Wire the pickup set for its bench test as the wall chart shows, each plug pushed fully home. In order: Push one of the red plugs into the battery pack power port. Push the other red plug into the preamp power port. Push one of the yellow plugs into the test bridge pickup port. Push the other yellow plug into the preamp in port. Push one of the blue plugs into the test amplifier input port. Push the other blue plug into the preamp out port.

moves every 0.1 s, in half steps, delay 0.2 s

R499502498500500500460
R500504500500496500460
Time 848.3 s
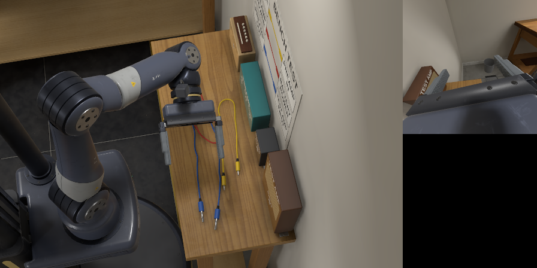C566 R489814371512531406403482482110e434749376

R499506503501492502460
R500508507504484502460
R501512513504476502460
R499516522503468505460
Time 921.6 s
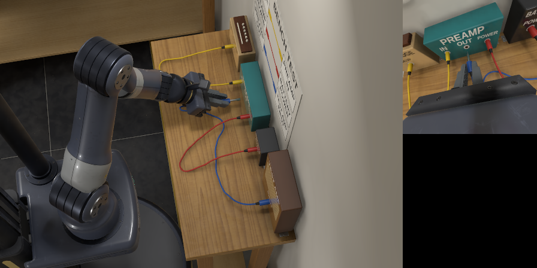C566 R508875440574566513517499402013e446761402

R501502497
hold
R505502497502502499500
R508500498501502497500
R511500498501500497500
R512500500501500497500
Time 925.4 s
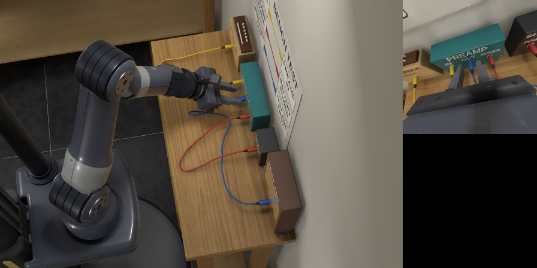C566 R513866441576564512516500401036e444757396

R452430489
R462438490
R474454495
R484470496
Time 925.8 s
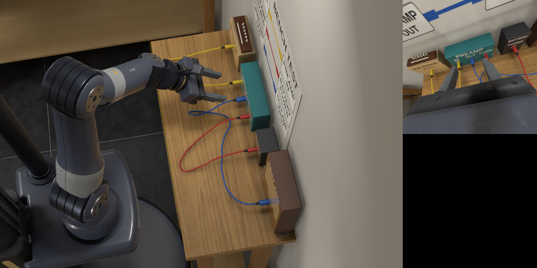C566 R503851439576564513517500401060e432750382

R494488497
hold
hold
hold
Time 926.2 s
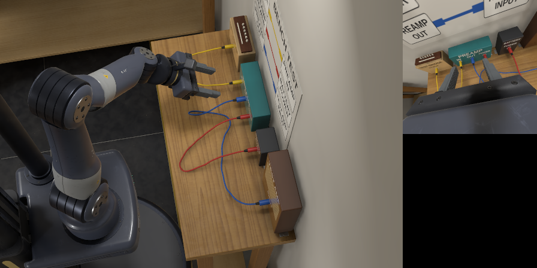C566 R501846438576564513517500401060e429749379

hold
hold
hold
hold
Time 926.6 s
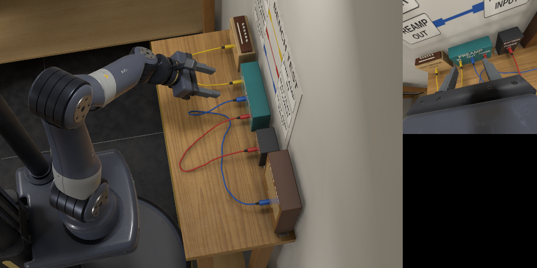C566 R501846438576564513517500401060e429749379

hold
hold
hold
hold
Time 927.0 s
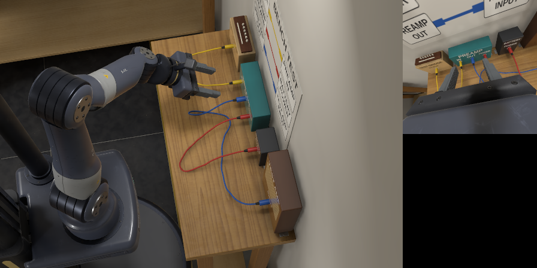C566 R501846438576564513517500401060e429749379

done
